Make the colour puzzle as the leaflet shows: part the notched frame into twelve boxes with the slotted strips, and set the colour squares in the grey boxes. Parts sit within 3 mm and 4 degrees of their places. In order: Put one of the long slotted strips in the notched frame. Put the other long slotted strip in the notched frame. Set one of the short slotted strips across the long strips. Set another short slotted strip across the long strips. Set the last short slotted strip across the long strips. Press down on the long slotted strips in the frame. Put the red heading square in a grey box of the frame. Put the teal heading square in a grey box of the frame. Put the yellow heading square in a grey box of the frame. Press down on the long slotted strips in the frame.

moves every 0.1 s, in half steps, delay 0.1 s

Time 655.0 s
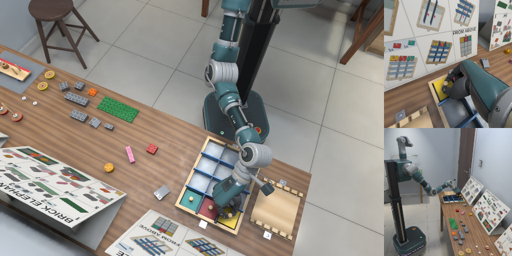C562 R537712284520587455405505468003t515533624i516557626m506545563r490543556l478541551e532676396

R501522504501500502500
R501514502
R501506502500500500500
hold
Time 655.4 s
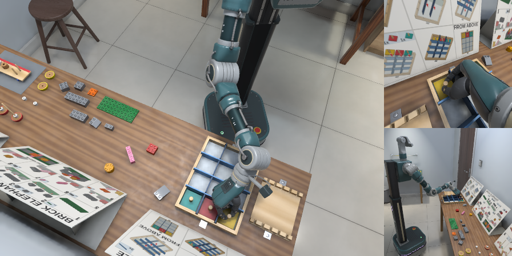C562 R537716284519587455405504468003t515533624i516557626m506545563r490543556l478541551e533677396

hold
hold
R503498501497498499500
R503498501496498500500
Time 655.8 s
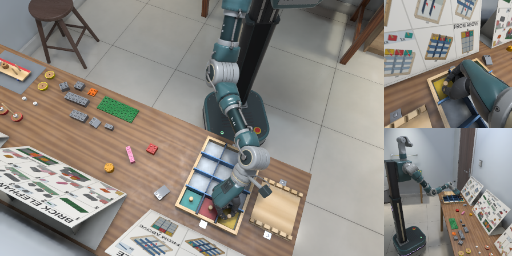C562 R537716284519587455405505468003t515533624i516557626m506545563r490543556l478541551e533677396

R501500502496498500500
R501502502
hold
R503502503t501507498i501493498
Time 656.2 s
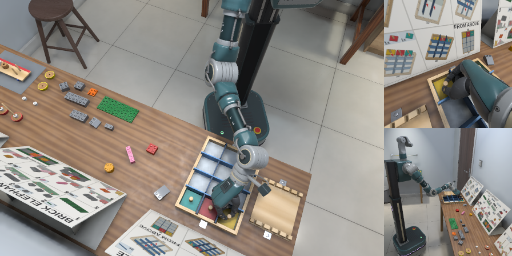C562 R537717284521586453406505467003t515533624i516557626m506545563r490543556l478541551e532677397

Rt500502499i500498499
Rt500499500i500501500
Rt500499500i500501500
R501500502t500498500i500502500
Rt500498500i500502500
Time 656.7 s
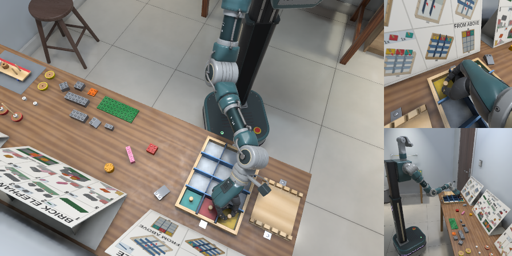C562 R537717284521586453406505467005t515532624i516559626m506545563r490543556l478541551e533677397

Rt500496500i499504500
Ri499505500m500500502r500499501l500499501
Rt500499500r500499502l501498503
Rt500501500m500499507r500498506l501498505
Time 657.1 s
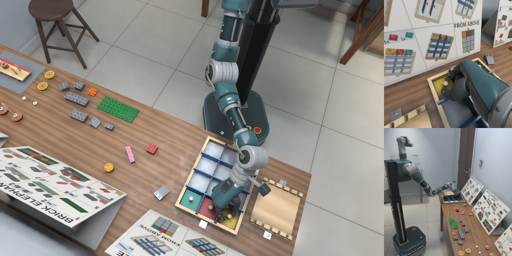C562 R537717284521586453406505467011t515528624i515562626m506545563r490543556l478541551e532677397

Rm500499504r500499504l500500504
Rl500500503
Rm500500502r500500502
Rl500500502
Rr500500502
R501494502i500501499m500500502r500500502l501500501
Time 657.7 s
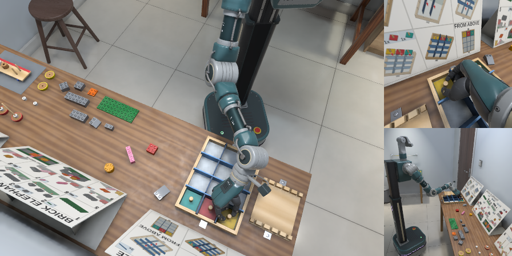C562 R537717284521586453406505467010t515529624i515564626m507544569r490541562l478540557e533677397

R501478502m500500502
R501458504m500500502
R502436510i500500501m500500502r500499502l500499501
R503424520e484498502
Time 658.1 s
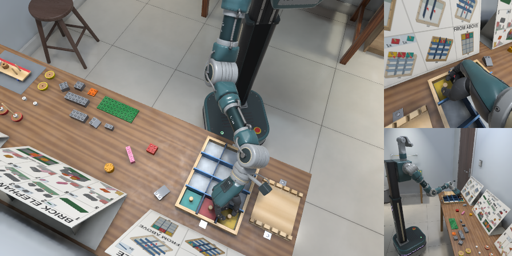C562 R537713284521586453406505467010t515529624i515565625m507544571r491541564l479540558e532677397

R505420541m499500502e477504513
R505424558l500500501
R503432565
R505442558m500500501
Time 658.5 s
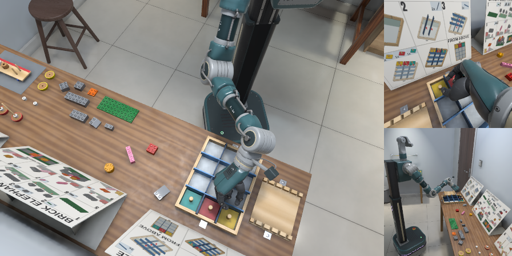C562 R538698291520586453406504467010t515529624i515565626m506544574r491540566l479539559e528679401

R503456544
R503470531
R502482516
hold
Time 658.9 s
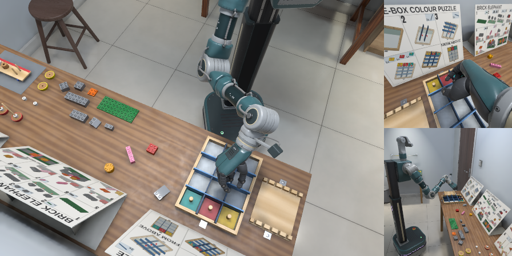C562 R538689300521586453406504467010t515529624i515565626m506544574r491540566l479539560e526680405

hold
hold
hold
hold
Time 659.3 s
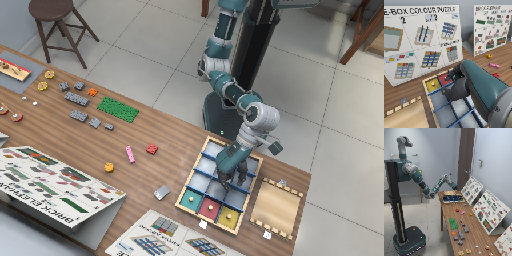C562 R538688301521586453406505467010t515529624i515565626m506544574r491540566l479539560e526680405

hold
hold
hold
hold
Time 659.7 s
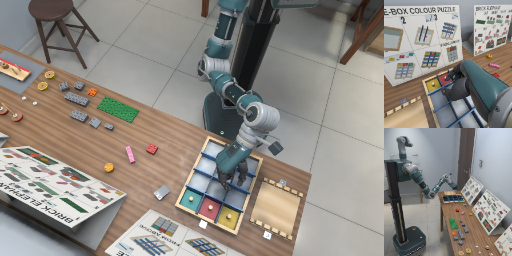C562 R538688301521586453406505467010t515529624i515565626m506544574r491540566l479539560e526680405

hold
hold
hold
hold
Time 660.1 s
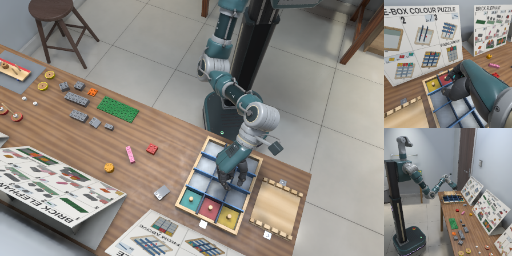C562 R538688301521586453406505467010t515529624i515565626m506544574r491540566l479539560e526680405

done
